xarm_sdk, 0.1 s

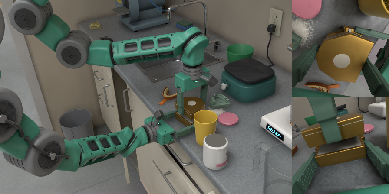R 365 229 15, 81 58 -9, 58 -81 0, 95. L 391 247 59, -2 -1 -100, -81 -58 2, 87. Base. Camera 350 -695 709, -11 84 -54, 99 7 -9
right.set_servo_cartesian([365.3, 229.0, 14.8, -178.2, -84.7, 33.8])
right.set_gripper_position(778)
left.set_servo_cartesian([391.4, 247.0, 59.4, 178.7, 0.1, -54.5])
left.set_gripper_position(715)
base.move(0.0, 0.0, 0.0)

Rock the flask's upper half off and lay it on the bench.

right.set_servo_cartesian([364.9, 228.1, 10.9, -180.8, -83.9, 36.4])
right.set_gripper_position(628)
left.set_servo_cartesian([391.3, 246.9, 64.4, 179.6, 0.0, -54.5])
left.set_gripper_position(553)
base.move(0.0, 0.1, 0.0)
